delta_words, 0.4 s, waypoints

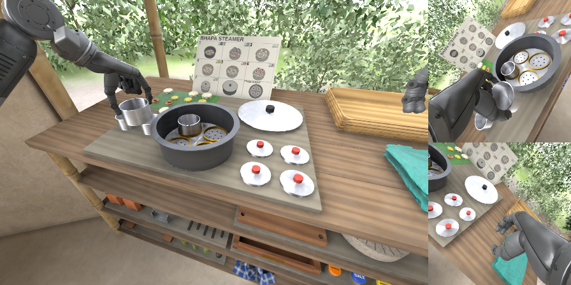R 347 138 242, 0 100 -1, 6 1 100, 33, tips 15 23 124, 23 71 125, 7 71 125, -10 40 66, -21 39 59. L -219 205 418, 0 100 0, -73 0 -69, 48, tips 15 -4 125, 15 -89 126, 6 -45 63, -10 -43 56, -22 -42 51. Base. Camera 381, -1 63 78, 100 1 0

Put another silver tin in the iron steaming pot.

R right 1 open 1t500499500i500500500m500500500r500500500l499500500 L right 150 near 29 cw 5 close 15t501483500i501516500m500501500r500500500l500500500
